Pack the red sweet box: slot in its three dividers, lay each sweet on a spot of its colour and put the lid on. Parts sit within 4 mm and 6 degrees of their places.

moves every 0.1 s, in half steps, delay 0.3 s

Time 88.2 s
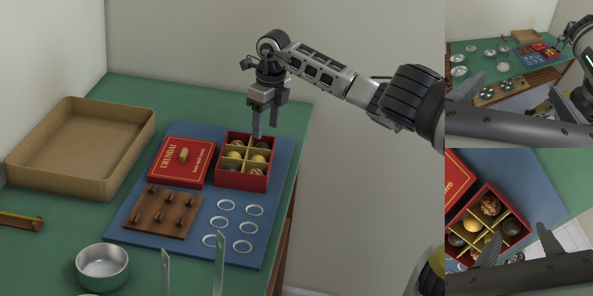C532 R533699594500600500561500579060e592657555 L590622398435541564572508569110e671653344

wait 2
R474500491502492507496
R444500478504482512500e480514495
R423500471507476515500e470516494
R413500470509472518500e468512495
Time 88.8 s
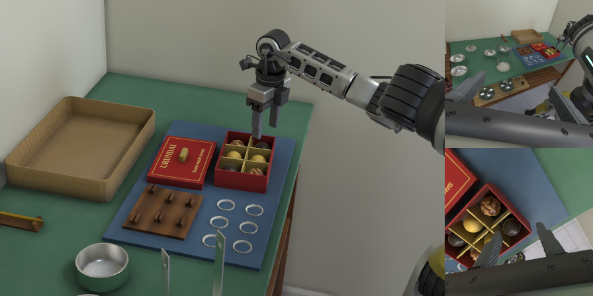C532 R532699594500600500561500579060e591658555 L590622398435541564572508569110e671653344

R410500466508472520500e466510494
R408500466508472520500e466510494
R408500466508472520500
R412500467508472520500
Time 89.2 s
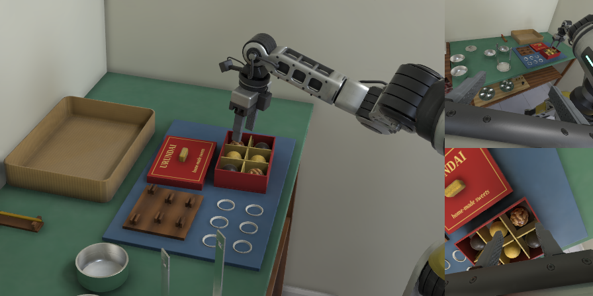C532 R515699588487599505544502590056e584661554 L590622398435541564572508569110e671653344

R425498472507476517500
R442498478505482515500
R466500488503490510500
hold
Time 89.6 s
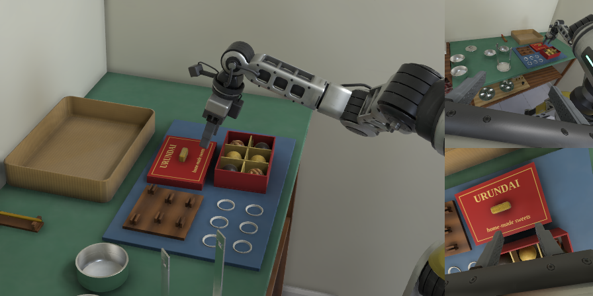C532 R495699581471596506524501597056e576661554 L590622398435541564572508569110e671653344

hold
hold
R494518500
R487536500
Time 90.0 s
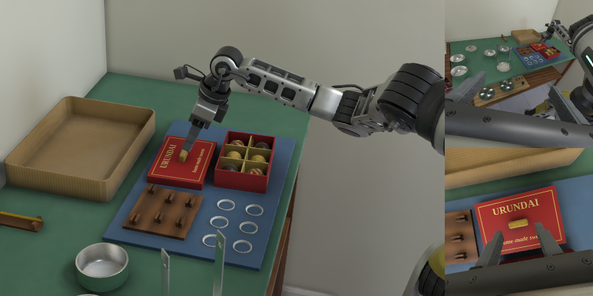C532 R489699579466594506517500598056e574662553 L590622398435541564572508569110e671653344

R485540501
R487534502
R491524501
R496514501
